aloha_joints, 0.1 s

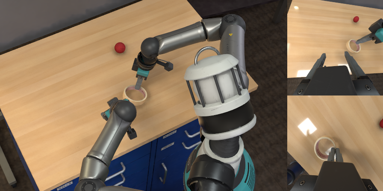R joints 41 88 -57 117 78 -68 28, 331 -359 61, 16 2 -99, 4 -100 -2, 4. L joints 85 9 -92 107 -121 63 -114, 372 -183 147, 32 -48 -82, -65 -74 18, 64. Torso joints 327. Camera 102 622 1521, 11 -54 -83, -96 -26 4
[1.479, 0.159, -1.605, 1.872, -2.114, 1.106, -1.982, 0.80, 0.717, 1.532, -0.994, 2.042, 1.354, -1.190, 0.497, 0.05, 0.327]

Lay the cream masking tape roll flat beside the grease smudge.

[1.407, 0.127, -1.657, 1.843, -2.277, 0.974, -2.027, 0.80, 0.658, 1.681, -1.042, 2.003, 1.452, -1.041, 0.340, 0.00, 0.327]
